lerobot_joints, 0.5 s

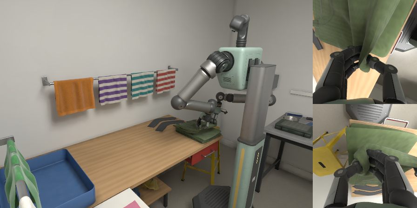R joints -32 12 -23 127 -8 -85 -68, 259 -101 904, 11 12 -99, -20 97 9, 3, tips 0 -5 142, 23 12 146, 0 15 147, -23 9 145. L joints 32 35 -115 124 45 -88 71, 257 83 903, 34 2 -94, -93 -11 -34, 7, tips 0 9 142, 23 -12 145, 0 -16 146, -23 -10 145. Torso joints 934. Base. Camera -581 1300 1550, 72 -63 -30, -65 -76 1
{"right_j1.pos": -32.0, "right_j2.pos": 11.8, "right_j3.pos": -22.8, "right_j4.pos": 127.1, "right_j5.pos": -8.3, "right_j6.pos": -84.5, "right_j7.pos": -68.0, "right_grip.pos": 2, "right_thumb_x.pos": 0.0, "right_thumb_y.pos": -5.3, "right_thumb_z.pos": 141.6, "right_index_x.pos": 23.0, "right_index_y.pos": 11.9, "right_index_z.pos": 146.0, "right_middle_x.pos": 0.0, "right_middle_y.pos": 15.4, "right_middle_z.pos": 146.8, "right_ring_x.pos": -23.0, "right_ring_y.pos": 8.8, "right_ring_z.pos": 144.9, "left_j1.pos": 32.5, "left_j2.pos": 34.9, "left_j3.pos": -114.7, "left_j4.pos": 124.3, "left_j5.pos": 45.3, "left_j6.pos": -87.7, "left_j7.pos": 71.2, "left_grip.pos": 6, "left_thumb_x.pos": 0.0, "left_thumb_y.pos": 8.9, "left_thumb_z.pos": 141.8, "left_index_x.pos": 23.0, "left_index_y.pos": -12.3, "left_index_z.pos": 145.2, "left_middle_x.pos": 0.0, "left_middle_y.pos": -15.8, "left_middle_z.pos": 145.8, "left_ring_x.pos": -23.0, "left_ring_y.pos": -10.4, "left_ring_z.pos": 144.6, "t1.pos": 934.4, "forward.pos": 0.0, "left.pos": 0.0, "turn_left.pos": 0.0}

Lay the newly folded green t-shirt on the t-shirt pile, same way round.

{"right_j1.pos": -34.6, "right_j2.pos": 5.8, "right_j3.pos": -17.8, "right_j4.pos": 120.6, "right_j5.pos": -10.4, "right_j6.pos": -82.0, "right_j7.pos": -73.3, "right_grip.pos": 0, "right_thumb_x.pos": 0.0, "right_thumb_y.pos": 14.3, "right_thumb_z.pos": 129.6, "right_index_x.pos": 23.0, "right_index_y.pos": -2.0, "right_index_z.pos": 140.0, "right_middle_x.pos": 0.0, "right_middle_y.pos": -1.8, "right_middle_z.pos": 140.3, "right_ring_x.pos": -23.0, "right_ring_y.pos": -1.1, "right_ring_z.pos": 140.0, "left_j1.pos": 12.4, "left_j2.pos": 35.9, "left_j3.pos": -95.0, "left_j4.pos": 118.4, "left_j5.pos": 42.5, "left_j6.pos": -81.4, "left_j7.pos": 58.1, "left_grip.pos": 0, "left_thumb_x.pos": 0.0, "left_thumb_y.pos": -10.9, "left_thumb_z.pos": 130.4, "left_index_x.pos": 23.0, "left_index_y.pos": -2.7, "left_index_z.pos": 141.0, "left_middle_x.pos": 0.0, "left_middle_y.pos": -1.7, "left_middle_z.pos": 140.8, "left_ring_x.pos": -23.0, "left_ring_y.pos": -0.8, "left_ring_z.pos": 140.5, "t1.pos": 934.4, "forward.pos": 0.0, "left.pos": 0.0, "turn_left.pos": 0.0}
